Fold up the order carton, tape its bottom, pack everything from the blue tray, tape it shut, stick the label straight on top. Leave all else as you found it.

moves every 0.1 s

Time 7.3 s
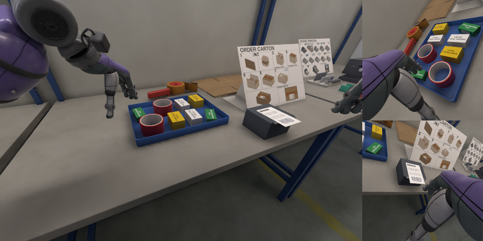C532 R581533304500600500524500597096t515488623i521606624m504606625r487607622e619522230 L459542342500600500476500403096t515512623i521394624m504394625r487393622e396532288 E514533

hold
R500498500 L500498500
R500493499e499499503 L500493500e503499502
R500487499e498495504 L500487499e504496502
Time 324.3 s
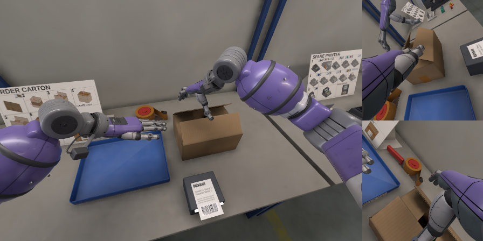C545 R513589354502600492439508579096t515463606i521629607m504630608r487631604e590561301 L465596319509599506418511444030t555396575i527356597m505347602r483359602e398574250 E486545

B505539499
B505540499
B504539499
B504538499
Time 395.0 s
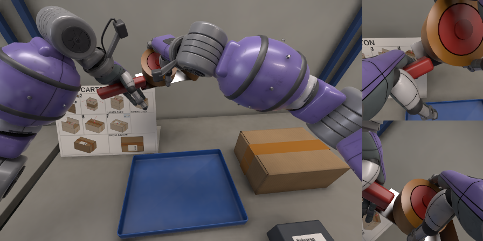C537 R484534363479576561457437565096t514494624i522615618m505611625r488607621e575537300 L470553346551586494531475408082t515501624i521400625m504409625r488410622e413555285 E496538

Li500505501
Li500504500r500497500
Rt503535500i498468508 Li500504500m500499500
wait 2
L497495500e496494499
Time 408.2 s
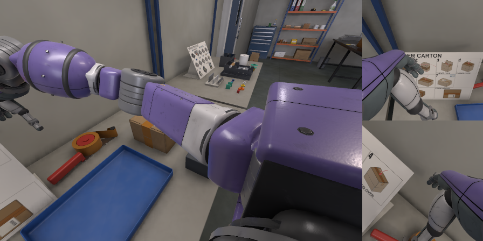C536 R380566336498600498405499531096t515472615i521621615m504623615r488624610e477535327 L369530244533586539594475475079t515500624i521406625m504406625r488406622e403534171 E440537

Rt500515509i500486510m500488509r499493506
Rt503514507i500487507m500487508r499490508
Rt502509504m500490506r500487508
Rt499504502
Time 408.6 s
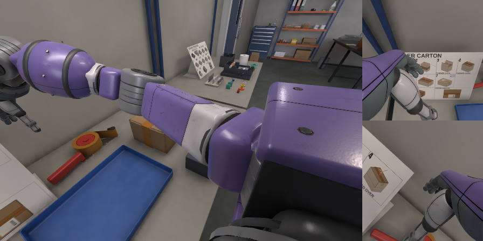C536 R380566336498600498405499531096t517487623i521606624m504608625r487611620e477535327 L369530244533586539594475475079t515500624i521406625m504406625r488406622e403534171 E440537

hold
hold
hold
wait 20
R515502480493493501500t500509502i500491502m500496500r500496500e516506513
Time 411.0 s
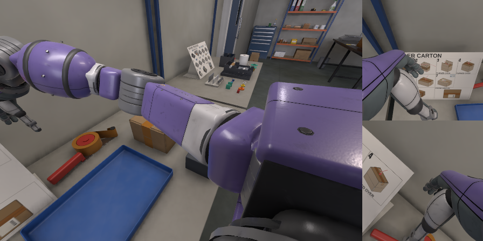C536 R380566335498600497405499530096t515488623i521605624m504607626r488607622e477535327 L369530244533586539594475475079t515500624i521406625m504406625r488406622e403534171 E440537

R530504460486486501500t500514502i500485502m500490500r500490500e530515522
R539505452484483501500t500515501i500485501m500489500r500488500e533520522
R539504451483482501500t500511500i500489500m500489500r500488500e531520517
R537504451482482502500t500509500i500490500m500488500r500488500
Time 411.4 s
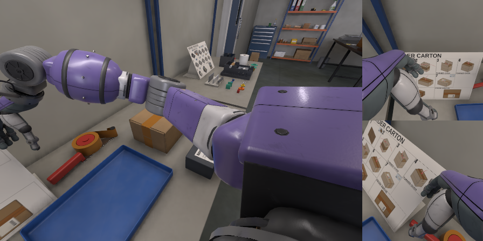C536 R396567314499597474400500506069t515506625i521587626m504593626r488592622e489542335 L369530244533586539594475475079t515500624i521406625m504406625r488406622e403534171 E440537

R537504453482483503500t500510500i500489500m500488500r500488500
R540504459481486506500t500511500i500491500m500488500r500488500
R542503464479488509500i500495500m500494500r500495500
R543503470478491512500t500502500m500495500r500495500
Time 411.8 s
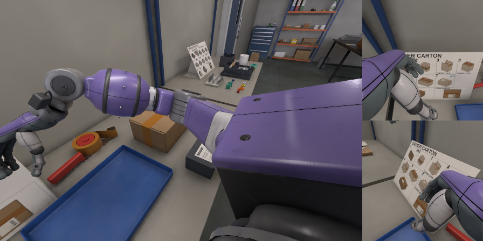C536 R412569296496586448401488488047t515517625i521577626m504580626r488580622e504554340 L369530244533586539594475475079t515500624i521406625m504406625r488406622e403534171 E440537

R544504473477493515500t500501499i500497499m500498499
R546504474476494516500t501513498i500491499m500494499e560527499
R544504476477495516500t500503500i500498500m500499500e557524494
R543505483480498515500t500497500i500503500m500499500
